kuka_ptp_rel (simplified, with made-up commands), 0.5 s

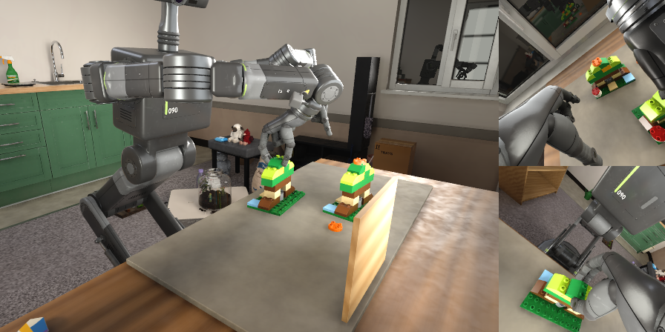R joints 103 5 -96 64 127 -108 -122, 456 -7 871, -1 1 -100, -100 -7 1, 28, tips 14 24 124, 24 67 125, 6 67 125, -10 44 56, -22 42 51. L joints 113 52 -93 129 65 -85 82, 461 172 924, 0 0 -100, -100 -7 0, 71, tips 15 12 123, 15 -104 124, 7 -44 74, -10 -40 66, -21 -40 59. Torso joints 187. Base. Camera 880 -691 1117, -57 76 -31, 80 60 1

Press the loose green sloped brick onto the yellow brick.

R: PTP_REL {A1 2.17, A2 3.95, A3 1.59, A4 4.93, A5 1.62, A6 -1.39, A7 2.25}
R: GRIP(41.8)
R: SET_thumb({thumb_x 0.4, thumb_y -8.0, thumb_z -0.2})
R: SET_index({index_x 0.1, index_y 7.9, index_z 0.2})
R: SET_middle({middle_x 0.1, middle_y 8.1, middle_z 0.4})
R: SET_ring({ring_x 0.1, ring_y -1.7, ring_z 3.6})
R: SET_little({little_x -0.3, little_y -1.0, little_z 3.1})
L: PTP_REL {A1 0.00, A2 -0.09, A3 -0.01, A4 0.04, A5 -0.03, A6 -0.06, A7 0.12}
L: GRIP(70.5)
L: SET_index({index_x 0.1, index_y 2.3, index_z 0.6})
